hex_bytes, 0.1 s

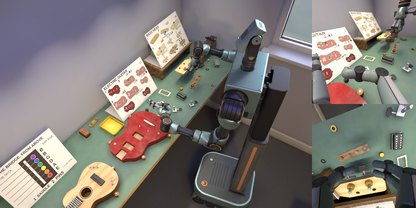R 217 1327 1517, -6 100 8, -77 0 -63, 35, tips 0 -27 130, 12 25 131, -12 26 131. L -24 1305 1190, -5 18 98, 98 20 1, 55, tips 0 -28 107, 12 -100 131, -12 -100 131. Base. Camera 1497, -4 74 67, 100 6 0

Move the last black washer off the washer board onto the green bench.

7FF81A7FF7FE7EB80EB7E8008008008008008008008008008008008008008008008F7800800800800800800800800800800800800
